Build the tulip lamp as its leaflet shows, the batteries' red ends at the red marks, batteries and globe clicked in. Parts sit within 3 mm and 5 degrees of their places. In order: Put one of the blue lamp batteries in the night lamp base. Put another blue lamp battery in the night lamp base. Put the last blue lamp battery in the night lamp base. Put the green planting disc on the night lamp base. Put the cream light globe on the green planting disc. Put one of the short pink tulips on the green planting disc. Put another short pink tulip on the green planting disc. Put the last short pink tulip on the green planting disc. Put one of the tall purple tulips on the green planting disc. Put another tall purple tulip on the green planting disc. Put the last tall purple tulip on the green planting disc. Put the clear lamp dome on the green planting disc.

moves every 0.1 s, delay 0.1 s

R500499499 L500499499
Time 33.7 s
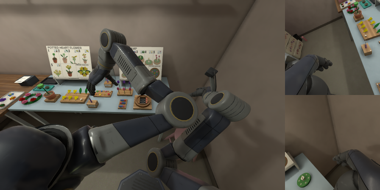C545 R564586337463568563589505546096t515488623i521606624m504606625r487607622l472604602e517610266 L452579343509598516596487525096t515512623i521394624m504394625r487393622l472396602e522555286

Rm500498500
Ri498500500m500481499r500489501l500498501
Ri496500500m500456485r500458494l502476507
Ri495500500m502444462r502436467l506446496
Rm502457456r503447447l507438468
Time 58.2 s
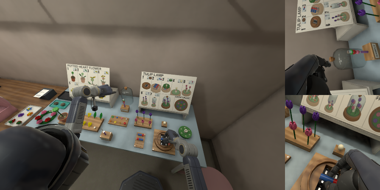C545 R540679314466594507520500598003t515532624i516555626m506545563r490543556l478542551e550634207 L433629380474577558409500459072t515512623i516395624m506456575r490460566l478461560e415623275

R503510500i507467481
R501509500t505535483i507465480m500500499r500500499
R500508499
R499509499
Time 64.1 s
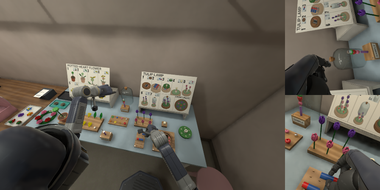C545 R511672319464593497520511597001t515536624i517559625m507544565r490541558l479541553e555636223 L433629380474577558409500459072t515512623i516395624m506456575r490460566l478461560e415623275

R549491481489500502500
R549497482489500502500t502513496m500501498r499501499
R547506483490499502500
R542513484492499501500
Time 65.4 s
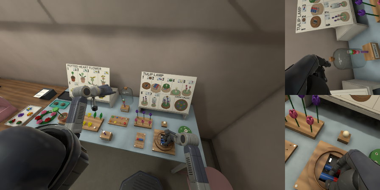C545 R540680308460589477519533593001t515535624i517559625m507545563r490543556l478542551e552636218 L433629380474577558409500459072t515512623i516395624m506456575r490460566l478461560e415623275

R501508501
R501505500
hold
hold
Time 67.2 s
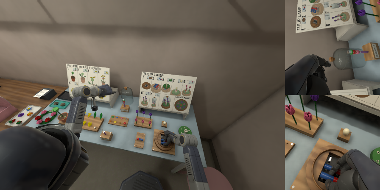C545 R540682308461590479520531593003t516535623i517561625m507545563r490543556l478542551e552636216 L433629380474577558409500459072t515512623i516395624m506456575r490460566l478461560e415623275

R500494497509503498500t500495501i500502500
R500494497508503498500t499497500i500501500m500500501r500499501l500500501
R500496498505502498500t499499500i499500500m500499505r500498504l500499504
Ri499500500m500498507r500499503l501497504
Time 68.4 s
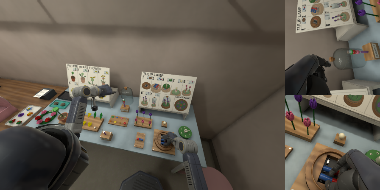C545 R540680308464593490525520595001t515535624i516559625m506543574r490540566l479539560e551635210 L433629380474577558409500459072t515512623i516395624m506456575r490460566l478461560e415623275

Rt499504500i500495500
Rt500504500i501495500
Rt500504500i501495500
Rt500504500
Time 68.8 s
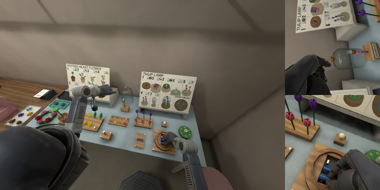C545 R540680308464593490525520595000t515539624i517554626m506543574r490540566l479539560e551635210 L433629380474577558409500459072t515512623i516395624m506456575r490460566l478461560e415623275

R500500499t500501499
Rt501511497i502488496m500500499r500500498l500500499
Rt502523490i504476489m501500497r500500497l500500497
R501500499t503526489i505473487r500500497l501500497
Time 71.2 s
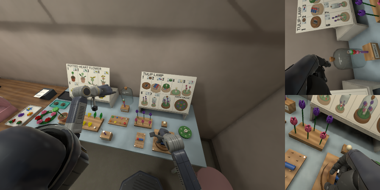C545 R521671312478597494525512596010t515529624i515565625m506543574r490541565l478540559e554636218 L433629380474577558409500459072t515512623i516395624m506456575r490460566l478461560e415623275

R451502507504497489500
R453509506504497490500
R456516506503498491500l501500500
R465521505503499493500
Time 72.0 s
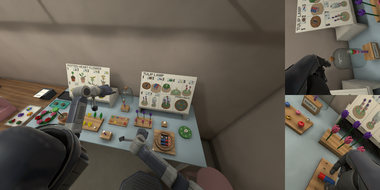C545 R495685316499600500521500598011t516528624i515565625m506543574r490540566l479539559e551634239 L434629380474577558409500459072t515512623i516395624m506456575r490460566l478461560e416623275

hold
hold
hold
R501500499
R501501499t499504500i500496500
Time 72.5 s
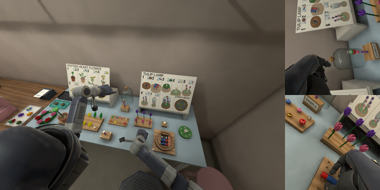C545 R495686316499600500521500598011t516528624i515565625m506543574r490540566l479539559e551634239 L434629380474577558409500459072t515512623i516395624m506456575r490460566l478461560e416623275

R501502499501499499500
R500502499i501496500
Rt500503500i500495500
Rt500503500i500496500
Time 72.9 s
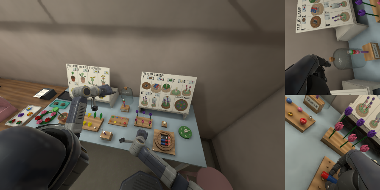C545 R495687317500600501520499598005t515532624i516561625m506543574r490540566l479539559e551634239 L434629380474577558409500459072t515512623i516395624m506456575r490460566l478461560e415623275

Rt500503500i500495500
R501500499t501501500i501497499
Rt501506498i501492497m500500498r500500499l500500499
Rt501512496i502487495m500500497r500500497l500500497
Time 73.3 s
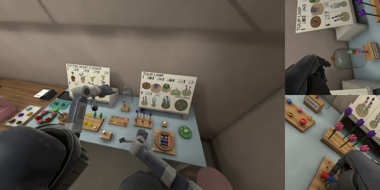C545 R495687317500600501520499598003t515533624i516558625m506543574r490540566l479539559e551634239 L434629380474577558409500459072t515512623i516395624m506456575r490460566l478461560e415623275

R500499499t501514495i502487495
R500498499t501514495i502487495m500500497r500500497
Rm500500497r500500497l501501498
R502493499499496500500m500500497l501501498
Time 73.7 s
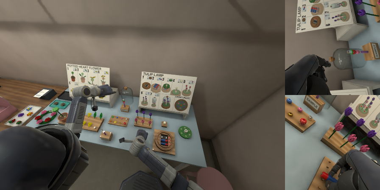C545 R495686316500600501520499598002t515534624i516558625m507544570r490540562l479539556e551634239 L434629380474577558409500459072t515512623i516395624m506456575r490460566l478461560e415623275

R504485499499489500500m500500497r500500497l501501498
R508480499498480500500m500500497r500500497l500500498
R513480500496471500500
R518481501496465500500m500500497r500501497l500500498
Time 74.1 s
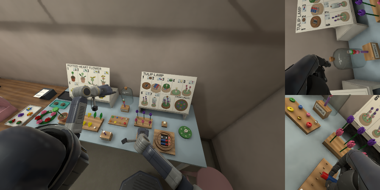C545 R498679316501600496491504600002t515534624i516558625m507544567r490540559l479540553e554635235 L434629380474577558409500459072t515512623i516395624m506456575r490460566l478461560e415623275

R520484501497463499500
R521488501497462498500
R520490501497461498500m500501498r500501499l500501499
R519492501497461498500e512495521
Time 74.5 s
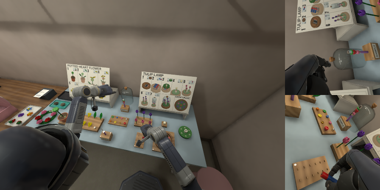C545 R507673317506600493439509579002t515534624i516558625m507544564r490541557l479541552e557635234 L433629380474577558409500459072t515512623i516395624m506456575r490460566l478461560e415623275

R519494500497461497500
R520494500498461496500t502513496r499502499l500501499
R519495499498461496500
R519496499498461496500
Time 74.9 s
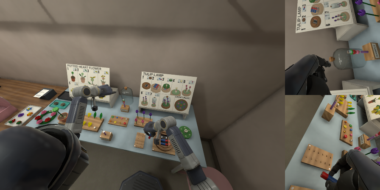C545 R515671318515599496406515531002t515534624i516557625m507545563r490543556l478542551e563631245 L433629380474577558409500459072t515512623i516395624m506456575r490460566l478461560e415623274

R519497499499462496500
R519498499500462496500
R520499499500462496500
R521499499501462496500
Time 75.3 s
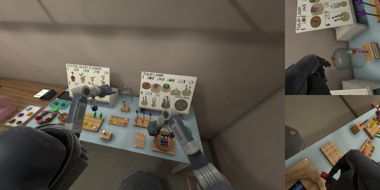C545 R524670318521598506406521474002t515534624i516557625m507545563r490543556l478542551e567626256 L433629380474577558409500459072t515512623i516395624m506456575r490460566l478461560e415623274

R521500499502462496500
R522502498502461496500
R523504499502462497500
R524507499503463498500
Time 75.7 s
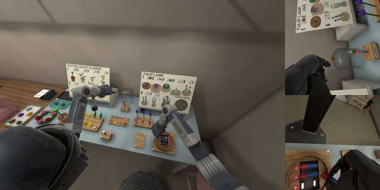C545 R534671318518596521437527428002t515534624i516557625m507545563r490543556l478542551e571621262 L433629380474577558409500459072t515512623i516395624m506456575r490460566l478461560e415623274

R523511499504464498500
R519515499503469498500
R512516499502477499500
R506511499501485499500
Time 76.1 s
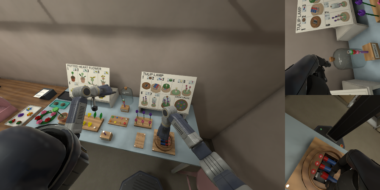C545 R541677319508595531476532408002t515534624i516557625m507545563r490543556l478542551e574620262 L433629380474577558409500459072t515512623i516395624m506456575r490460566l478461560e415623274

R502505499
hold
hold
hold
R500499498
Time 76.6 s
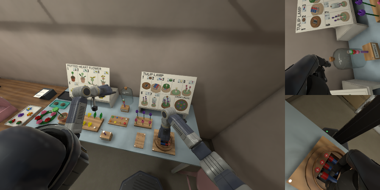C545 R541679319507595532482533407002t515534624i516557625m507545563r490543556l478542551e574620262 L433629380474577558409500459072t515512623i516395624m506456575r490460566l478461560e415623274

hold
R501503499501500501500
R501507499501501501500
R501508498500502501500
R500507498
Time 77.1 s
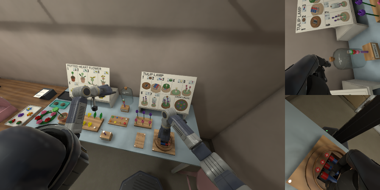C545 R541681319506594532480533408002t515534624i516557625m507545563r490543556l478542551e574621261 L433629380474577558409500459072t515512623i516395624m506456575r490460566l478461560e415623274

R500504499
hold
R501501499
hold
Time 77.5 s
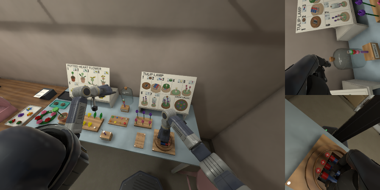C545 R541682319506594532480533408002t515534624i516557625m507545563r490543556l478542551e574621261 L433629380474577558409500459072t515512623i516395624m506456575r490460566l478461560e415623275

Rt501510497i502491497
Rt500503499i500497499
R501500499t500499500i500501500
Rt500498500i499502500
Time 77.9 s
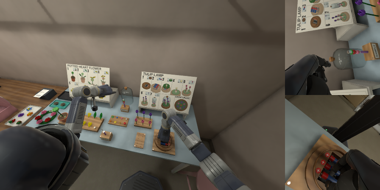C545 R541682319506594532480533408004t515533624i516559625m507545563r490543556l478542551e574621261 L433629380474577558409500459072t515512623i516395624m506456575r490460566l478461560e415623275

Rt500498500i500501500
hold
hold
R501497499496500501500i500501500
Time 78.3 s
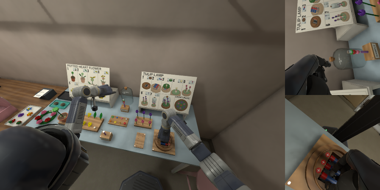C545 R541682319506595532480533408006t515531624i516559625m507545563r490543556l478542551e574621261 L433629380474577558409500459072t515512623i516395624m506456575r490460566l478461560e415623274

R501494500493500502500
R500493501492500502500t500501500i499503500m500500502r500499501l500499501
R500493500492500502500m500501504r500499502
R500495499495500501500t500500501m500499507r500498506l501498505
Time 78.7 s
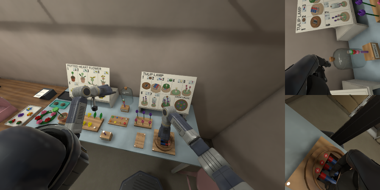C545 R541680319503598521479521405006t515532624i515561625m507545565r490542557l478541551e572617267 L433629380474577558409500459072t515512623i516395624m506456575r490460566l478461560e415623274

R500498499i500501500m500499504r500499504l501499503
Rm500497505l501498506
Rm499499504r500498503
Rr500498504l500499504
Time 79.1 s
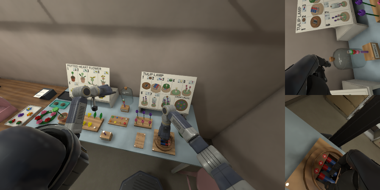C545 R541679319503598519479520404006t515531625i515563625m507543571r490541561l479539557e572617267 L433629380474577558409500459072t515512623i516395624m506456575r490460566l478461560e415623274

hold
Rm500501502r500500502
R500499499l501500501
Rr500501501
Rr500501501
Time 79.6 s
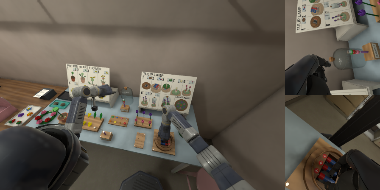C545 R541679319503598520479520404007t515531625i516563625m506544574r490540565l479539560e572617267 L433629380474577558409500459072t515512623i516395624m506456575r490460566l478461560e415623274

Rr500501501
hold
R501500499t500506499i500496500
hold
R501500499t500506500i500496500
Rt500504500i501496500
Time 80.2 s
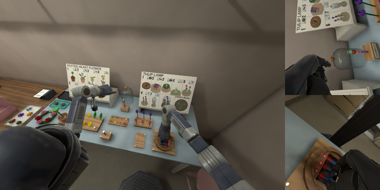C545 R541679319503598520479520404000t515536624i516559625m506544574r490540566l479539560e572617267 L433629380474577558409500459072t515512623i516395624m506456575r490460566l478461560e415623274

Rt500503500i501496500
Rt500504500i501496500
Rt500504500i500496500
Rt500504500i500496500
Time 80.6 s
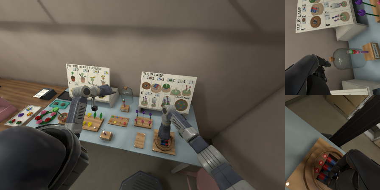C545 R541680319503598520479520404000t515540624i517555626m506544574r490540566l479539560e572617267 L433629380474577558409500459072t515512623i516395624m506456575r490460566l478461560e415623274

Rt500501500i500498500
R501500499t501511496i502490496m500500499r500500499l500500499
Rt502523490i504478489m500500497r500500497l500500497
R500501499t503526488i505475487l501500497
Rt502517493i503484493m500500497r500500497l501501497
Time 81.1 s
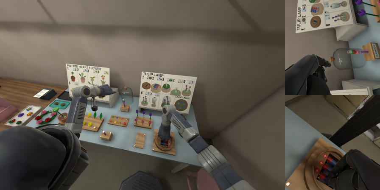C545 R541680319503598520479520404000t515543624i517552625m506544572r490540564l479539558e572617267 L433629380474577558409500459072t515512623i516395624m506456575r490460566l478461560e415623274

Rt502507498i501494498m500500497r500500497l501501497
R501502499t501502499i501498500m500500497
R501505499t501502499i501498500m500500497r500500497l500500498
R501507499t501502498m500500497r500501498l500501498
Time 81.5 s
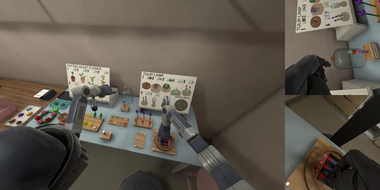C545 R541681319503598520479520404000t514542624i517553626m506544569r490540561l479540555e571617268 L433629380474577558409500459072t515512623i516395624m506456575r490460566l478461560e415623274

R501508499t502515493i503485493m500500499l500501499
R501509500t504527486i505472484m500500499r500502499
R502509500t503524489i503476487m500500499
R502510500t502518493i500482491
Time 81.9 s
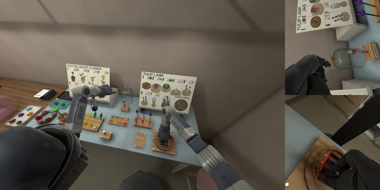C545 R541683320503598519479520404000t514543623i519552625m506544567r490541559l479541554e571617268 L433629380474577558409500459072t515512623i516395624m506456575r490460566l478461560e416623275

R501510500500500501500t503513496i501487495
Rt503507499i501493498m500500501r500500501l500500501
Rt503506499i501494498m500500503r500499502l500499502
Rr500499503
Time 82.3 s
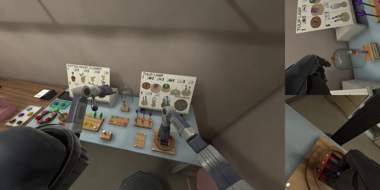C545 R542683320503598520479520404000t513544623i517553626m506544566r490542559l479541554e571617269 L433629380474577558409500459072t515512623i516395624m506456575r490460566l478461560e415623276

R500505500t502503499i500496498m500500503
R500498500t502490501i499508501m500500503r500500502l500500502
R504487500500504501500t502476502i499522501m500500505r500499503l501499503
R511476501499510504500t502473501i499524500m500500502r500499504
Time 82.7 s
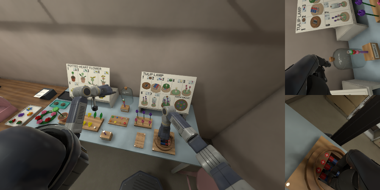C545 R541682320503598519478520404000t514540624i516556626m506544571r490541562l478540556e572617268 L433629380474577558409500459072t515512623i516395624m506456575r490460566l478461560e415623275

R522470501499519507500t500478500i499520499m500500502l500499502
R536471502500528510500t500489499i499509499m500500501l500500502
R544478503501532512500
R545485505502534512500m500500501e521504479
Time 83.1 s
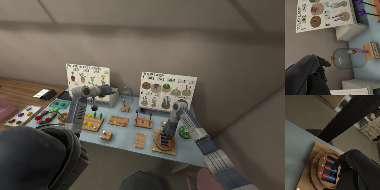C545 R553670321497598519445515418032t515515625i515579625m506544573r491540566l479539559e580619260 L433629380474577558409500459072t515512623i516395624m506456575r490460566l478461560e415623274

R545490506503535511500
R545495506505535511500
R545502506507533510500
R544509507508532508500
